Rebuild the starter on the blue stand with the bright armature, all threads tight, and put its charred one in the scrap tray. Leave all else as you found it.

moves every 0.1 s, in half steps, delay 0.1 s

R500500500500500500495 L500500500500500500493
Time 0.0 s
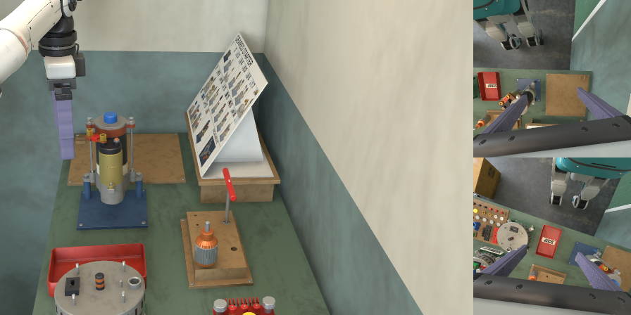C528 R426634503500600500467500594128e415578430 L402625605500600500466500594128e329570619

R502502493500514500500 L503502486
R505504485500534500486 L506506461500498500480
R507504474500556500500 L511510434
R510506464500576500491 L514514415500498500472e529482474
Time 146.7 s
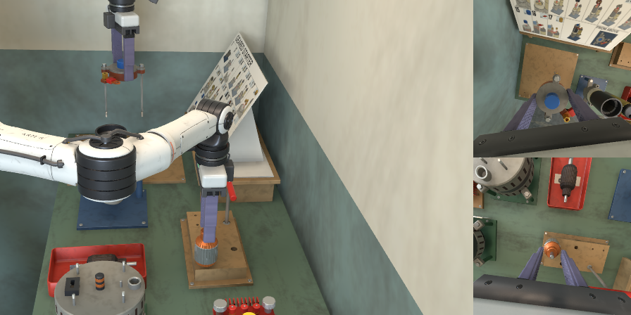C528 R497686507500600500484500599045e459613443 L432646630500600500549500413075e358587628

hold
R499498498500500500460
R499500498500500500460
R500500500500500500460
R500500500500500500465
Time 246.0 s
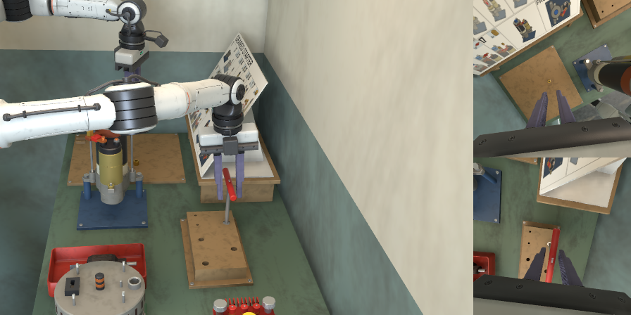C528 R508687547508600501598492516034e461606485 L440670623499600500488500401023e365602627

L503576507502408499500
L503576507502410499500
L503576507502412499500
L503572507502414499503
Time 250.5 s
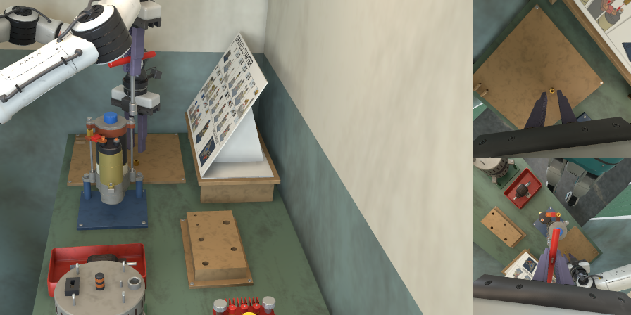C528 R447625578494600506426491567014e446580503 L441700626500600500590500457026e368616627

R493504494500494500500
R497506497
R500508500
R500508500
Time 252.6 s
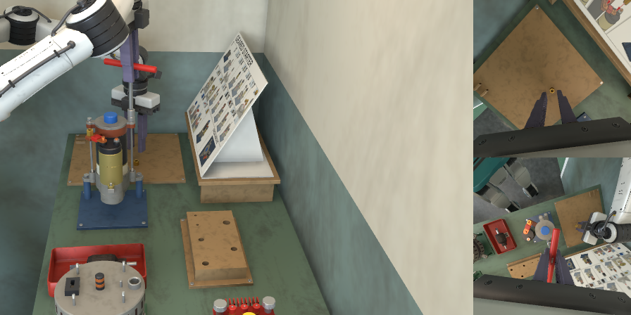C528 R446629577503600508536492593014e446575498 L441700626500600500590500457026e368616627

R500502500502578499500
R500502500502578499500
R500502500502574499500
R500502500502558499500
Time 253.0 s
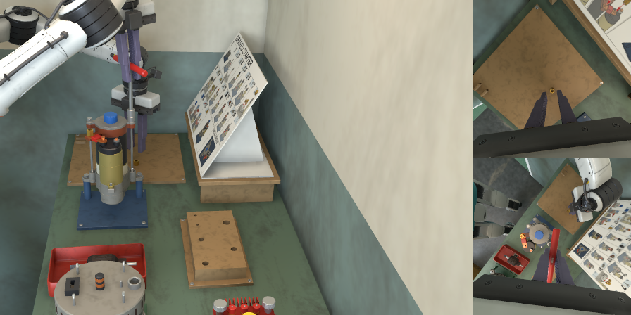C528 R447629577506600505580492559014e443571499 L441700626500600500590500457026e368616627

R500502500501540497500
R500502500501530497500
R500502500500528500500
R500502500500528500500e489490504
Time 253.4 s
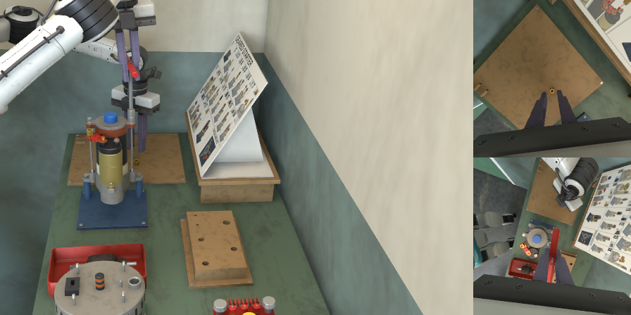C528 R447629577508600502595492530014e441570500 L441700626500600500590500457026e368616627

R500502500501528497500
R498502501501518497500
hold
hold
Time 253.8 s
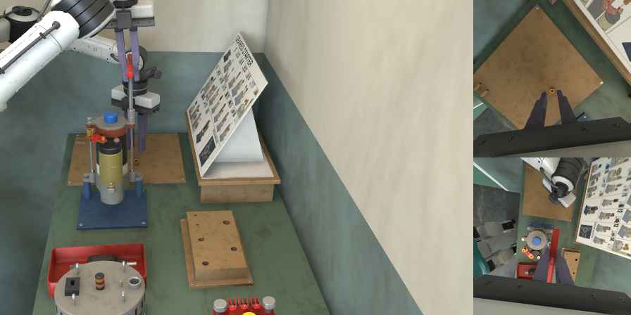C528 R447629577508600501599492515014e439569501 L441700626500600500590500457026e368616627

R501502502500492500500
R501498502500480500500
R501482502
R498464501502490499500
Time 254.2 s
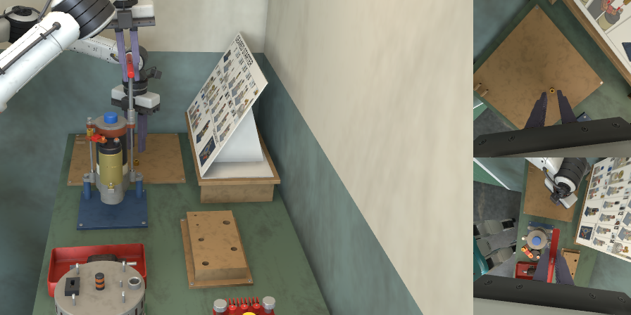C528 R447629577508600501597492521014e440569501 L441700626500600500590500457026e368616627

R491458499502476499500
R482466498500454500500
R474482499498430501500
R466494500497412499500
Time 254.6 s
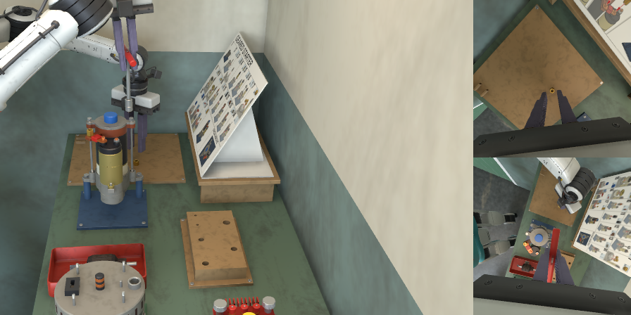C528 R445621577507600504591492540014e439568500 L441700626500600500590500457026e368616627

R463500499499404498500
R463500497500402500500e513510490
R463500497499402503500e511510496
R461498498498402501500
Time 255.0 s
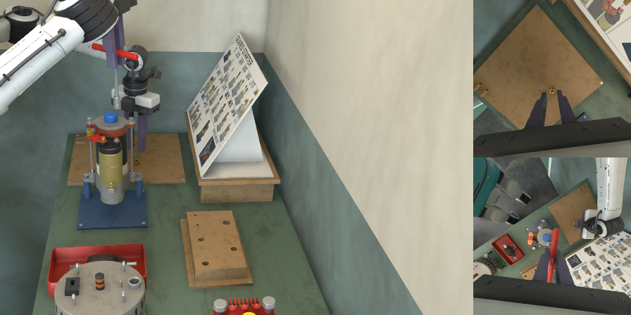C528 R437621576505600507543491590014e442570499 L441700626500600500590500457026e368616627

R461500498500402500500
R462500495498404501500
R464500497498406501500
R464504497500414500500
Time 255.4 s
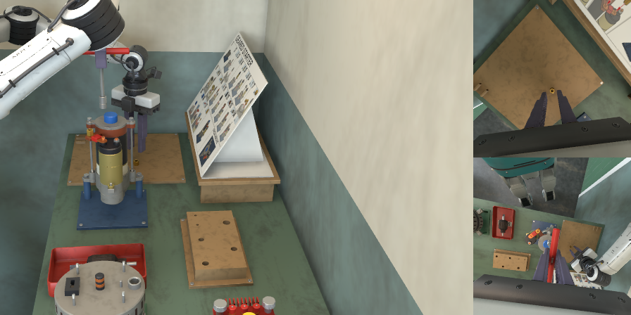C528 R429621576498600508471492595014e444573499 L441700626500600500590500457026e368616627

R476516499500442500500
R489524498500470500500
R497518499500488500500
hold
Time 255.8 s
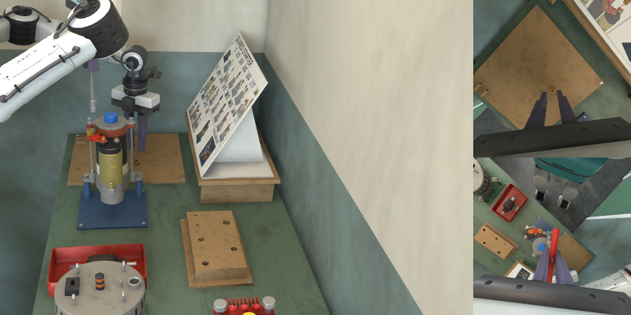C528 R423624575495600506432492573014e446578502 L441700626500600500590500457026e368616627

hold
hold
R497500499
R496500495e500494494
R495500493500498500500e500494494
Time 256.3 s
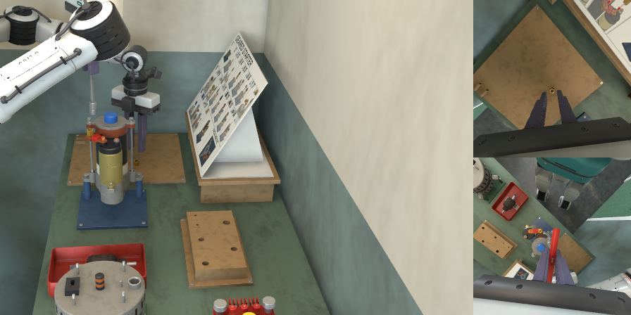C528 R423625575495600506431492572014e446578501 L441700626500600500590500457026e368616627

R495500493e500496496
R493502494
R493502494
R496504495
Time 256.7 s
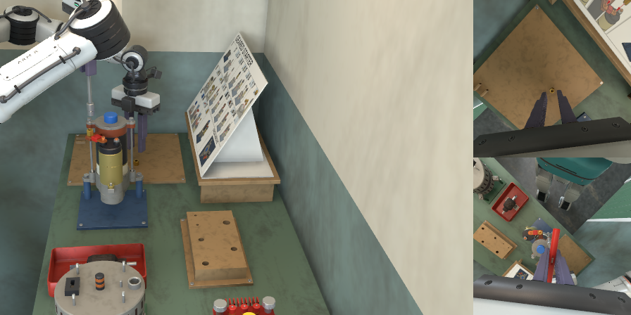C528 R422625574495600506430492571014e446577500 L441700626500600500590500457026e368616627

R499506498
R500508500
R500510500500498500500
R500510500
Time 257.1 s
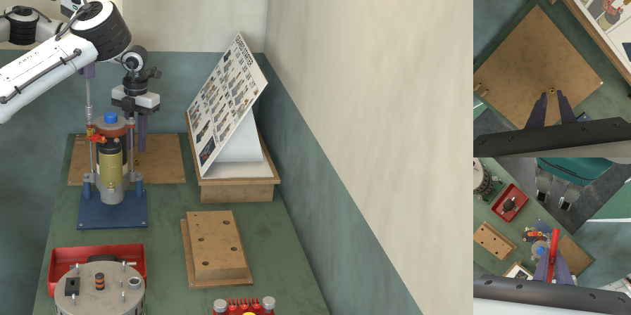C528 R421627573495600506430492571014e447578500 L441700626500600500590500457026e368616627

R500510500
R500506500
hold
hold
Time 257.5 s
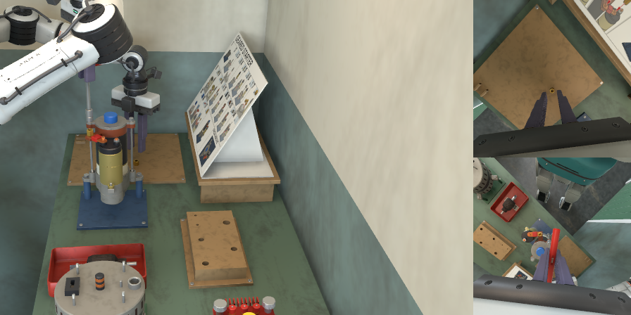C528 R421629573495600506430492571014e447579500 L441700626500600500590500457026e368616627

R501502502500532500500
R501502502502564499500
R501502502502574499500
R503502501502576499500e489476489
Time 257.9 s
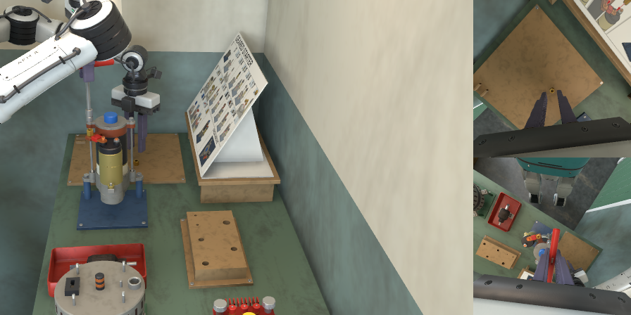C528 R421629573497600507454492588014e447577499 L441700626500600500590500457026e368616627

R503502501502576499500
R503502501502576499500
R502502499502576499500
R502500499502574499500e481474496
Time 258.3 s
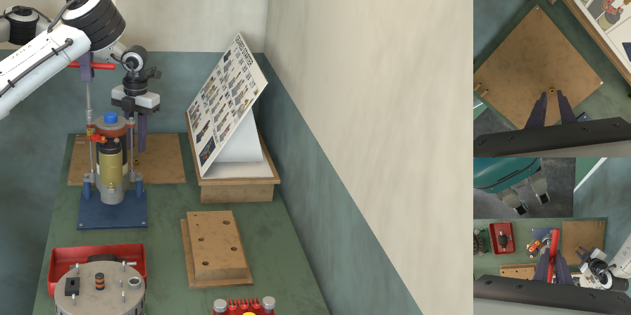C528 R422629573501600508507492599014e444573497 L441700626500600500590500457026e368616627

R500500500501558497500
R500500500499538498500
R500500500500530500500
R500500500501528497500
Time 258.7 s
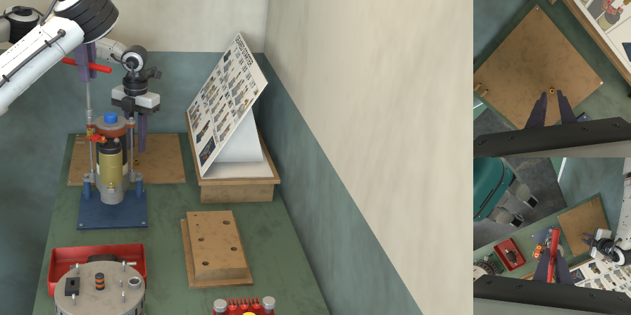C528 R422629573503600507542493590014e442569497 L441700626500600500590500457026e368616627

R500500500501528497500
R502500499500528500500
R500500500500528500500
R500500500501528497500
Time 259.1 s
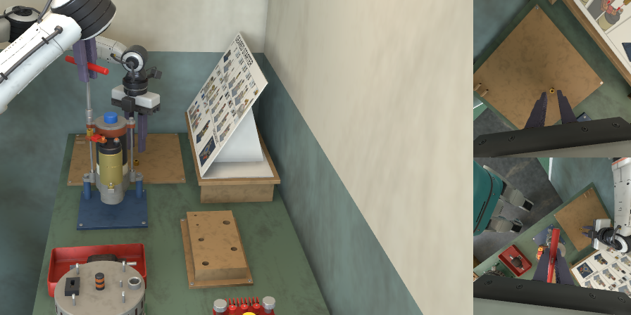C528 R422629573505600506559493581014e440568497 L441700626500600500590500457026e368616627

R500500500501528497500
R502500499500528500500
R502500499500528500500
R500500500501532497500
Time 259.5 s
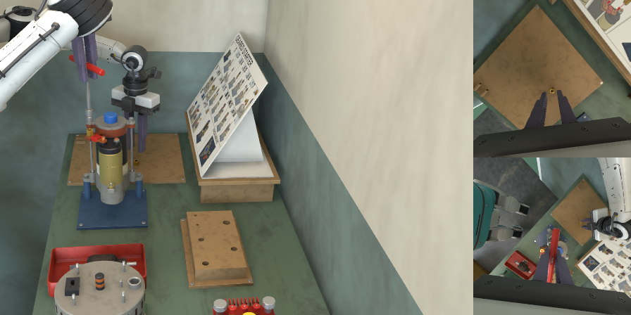C528 R422629573506600505572493569014e439566498 L441700626500600500590500457026e368616627

R500500500499550498500e480480503
R502500499500568500500
R501500497501578497500
R501500497499574498500
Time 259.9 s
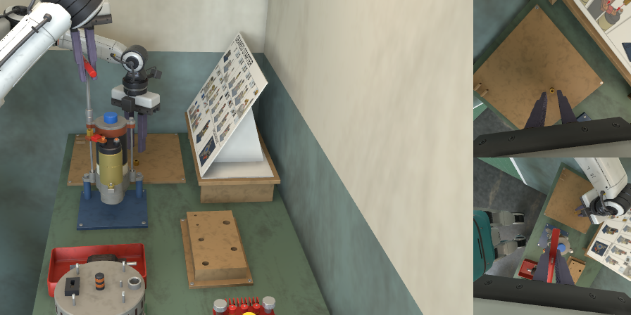C528 R422629573507600502593493536014e436563498 L441700626500600500590500457026e368616627

R502500499499548498500
hold
hold
R500500500499490498500
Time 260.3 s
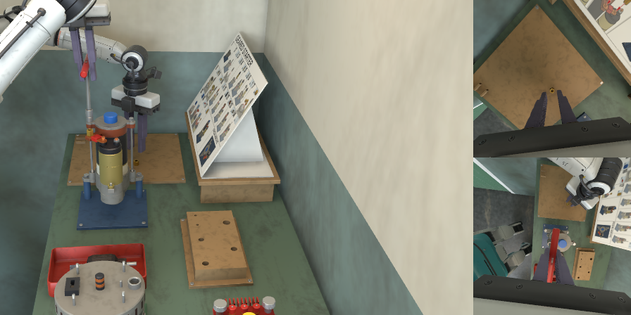C528 R422629573507600500599493511014e433561499 L441700626500600500590500457026e368616627

R501498502499476498500
R500482500500480500500
R506464498
R527460492e497490486
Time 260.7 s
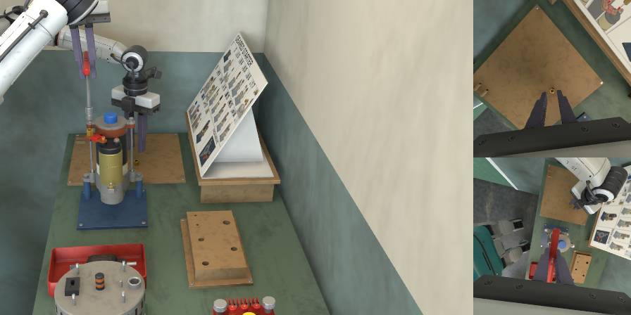C528 R423626573507600501597493522014e434562499 L441700626500600500590500457026e368616627

R552470484500502500500e508496477
R579486476500504500500e523506472
R598500471500504500500e533514468
R604502469500504500500
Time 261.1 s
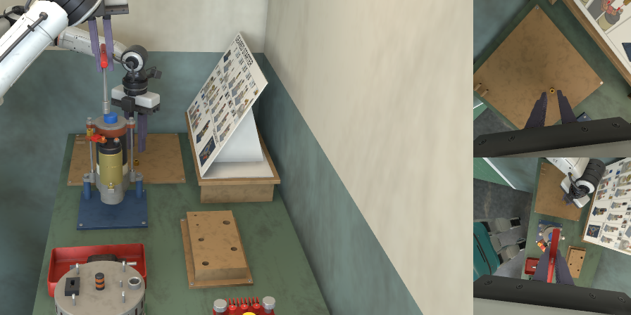C528 R436621569507600501598493520014e436561495 L441700626500600500590500457026e368616627

R602502469499506498500
R600504470499506498500
R602508469499504498500
R602516469499504498500
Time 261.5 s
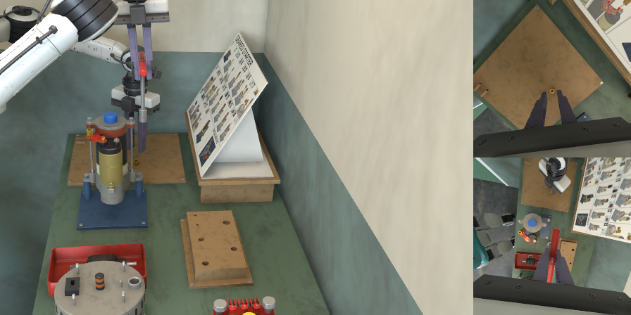C528 R458623562507600500598493517014e443566489 L441700626500600500590500457026e368616627

R598528471
R591542474
R583556476
R575570477e522534491
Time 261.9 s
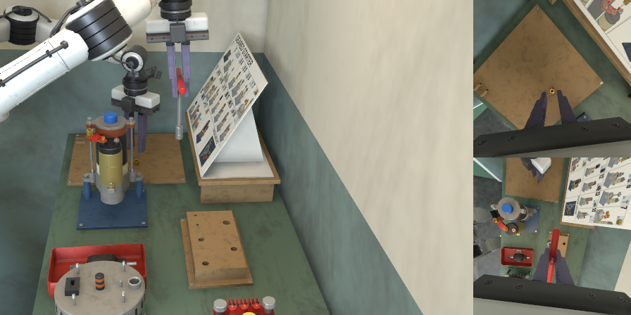C528 R479630556508600500599492515014e449573486 L441700626500600500590500457026e368616627

R567576480e521536494
R566580481e522542496
R564580482e521544498
R563582480e520546501
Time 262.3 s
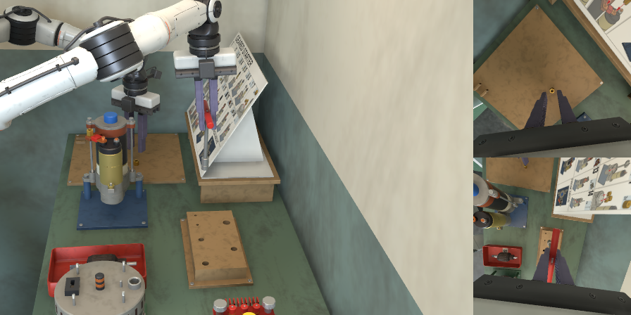C528 R495648551508600500599492515014e454581485 L441700626500600500590500457026e368616627

R559584481e519548505
R546588486500498500500e516548507
R531590492
R516574496
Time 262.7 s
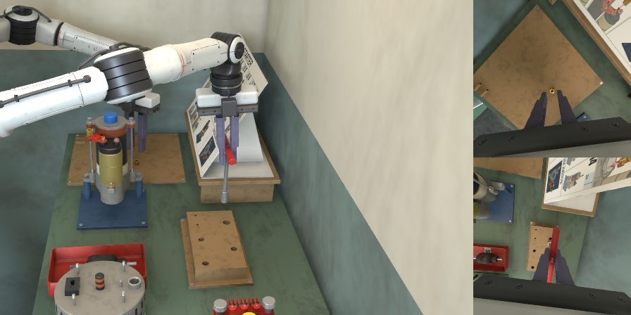C528 R506667548507600500598493516014e458592486 L441700626500600500590500457026e368616627

R506550498
R500524500
hold
hold
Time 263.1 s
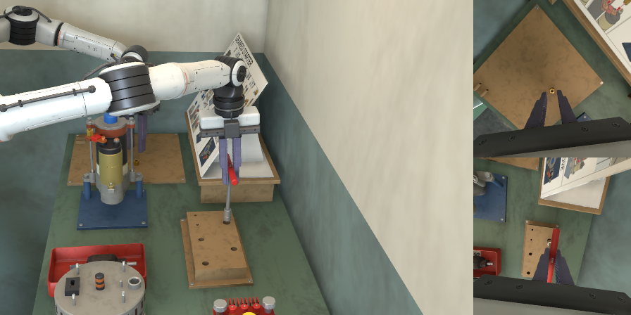C528 R508677547508600500598492516014e460598486 L441700626500600500590500457026e368616627

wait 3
R499500503
R499506503
R500510500
R500510500
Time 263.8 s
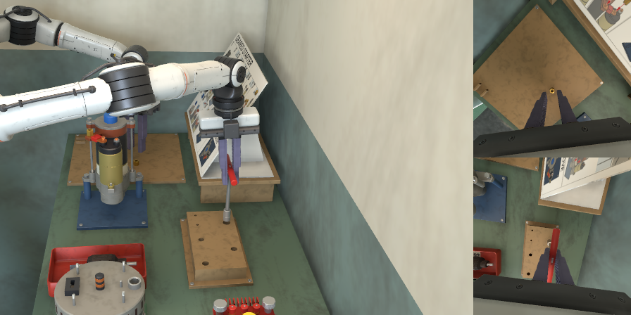C528 R508677548508600500598492516014e460599487 L441700626500600500590500457026e368616627

R500508500
R500508500
R500508500
R500510500
